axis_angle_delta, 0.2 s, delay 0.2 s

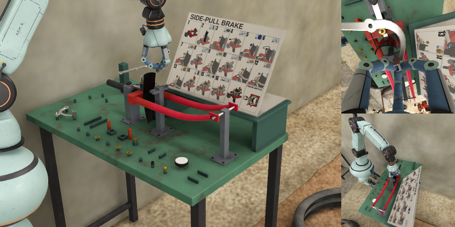R 442 -283 235, 5 -4 -100, 54 -84 6, 4, tips 0 -10 132, 12 7 132, -6 3 132. Base. Camera -912 -1121 826, 78 46 -43, 50 -87 -3

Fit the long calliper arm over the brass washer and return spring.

position: -0.3 -1.4 -1.4; rotation: 0.39 -0.07 -0.92 3.7; gripper: 0.0; thumb: 0.0 1.2 -0.9; index: -1.7 -1.1 -1.4; middle: 1.5 -0.8 -1.3
